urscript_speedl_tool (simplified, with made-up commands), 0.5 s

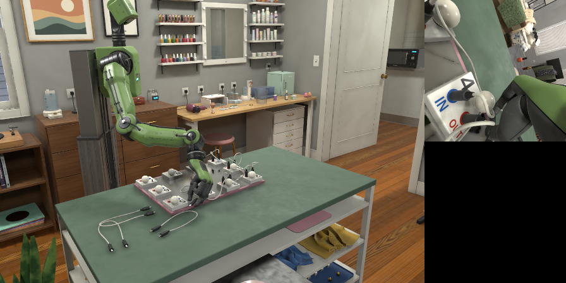R -74 545 1080, -43 85 -32, 72 11 -68, 12, tips 15 28 124, 15 66 126, 7 44 75, -10 40 66. Base. Camera 1415, -1 29 96, 100 2 0

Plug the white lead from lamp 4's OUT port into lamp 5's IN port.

speedl(in_tool([-0.001, -0.001, 0.001, 0.00, 0.00, 0.00]), a=5)
rq_move(248)
set_thumb([0.000, 0.013, 0.000])
set_index([0.000, -0.015, 0.000])
set_middle([0.000, 0.000, 0.000])
set_ring([0.000, 0.000, 0.000])
set_base([0.000, 0.000, 0.000])
